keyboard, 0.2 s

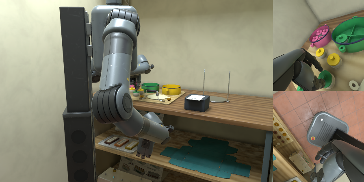R 47 493 1035, 0 36 93, -24 91 -34, 35, tips 17 21 124, 26 72 125, 6 73 124, -15 73 121. L -6 333 1648, 0 100 -1, 49 -1 -87, 9, tips 16 -28 124, 25 -65 125, 6 -44 75, -13 -40 67. Base. Camera 1244, 0 21 98, 100 1 0

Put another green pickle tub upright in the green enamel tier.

R> x1 L> a2 f10 q1 x8 thumb 0 -6 0 index -1 6 0
